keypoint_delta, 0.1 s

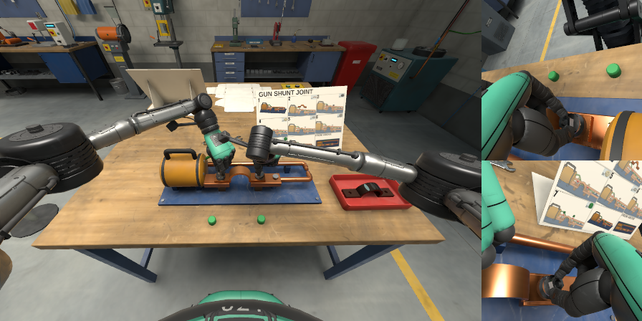R 68 416 376, -2 100 0, 42 1 91, 4, tips 14 33 124, 16 60 126, 7 45 63, -10 42 56, -22 42 51. L -73 418 375, 0 100 0, -59 0 80, 4, tips 15 -35 124, 15 -61 125, 7 -45 63, -10 -42 56, -22 -42 51. Base. Head 0 42. Camera 521, 0 70 71, 100 0 0

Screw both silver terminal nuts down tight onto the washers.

R498500500503501504503501494t504517494i502484494m500500499r500500500l501499501 L501498500502501498493501503t501486495i503518494m500500499r499500499l500500500 B500500500
